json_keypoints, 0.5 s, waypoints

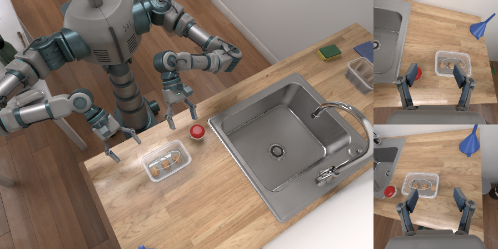R 487 -148 190, 70 23 -68, 17 -97 -16, 80. L 493 67 191, 71 -11 -70, -1 -99 16, 80. Base. Camera 853 -152 991, -39 25 -89, 52 85 1
{"right": {"points": [403.0, -175.8, 271.5, 478.4, -99.2, 198.5, 495.3, -196.0, 182.4]}, "left": {"points": [408.2, 81.1, 274.9, 492.7, 17.9, 198.8, 493.2, 116.9, 183.2]}, "base": [0.0, 0.0, 0.000]}

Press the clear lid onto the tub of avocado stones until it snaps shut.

{"done": true}
